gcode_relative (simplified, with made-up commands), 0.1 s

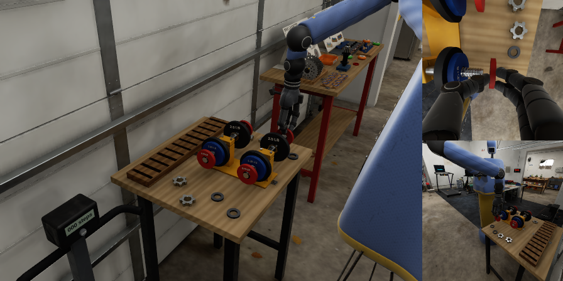R 610 -316 146, 1 0 -100, 18 -98 0, 6, tips 0 -15 176, 15 14 178, -15 13 178. Base. Camera -73 807 831, 60 -62 -50, -71 -70 1

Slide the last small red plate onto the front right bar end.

G91 G1 X-0.2 Y0.8 Z-0.2 A0.0 B0.0 C0.0 S0.0
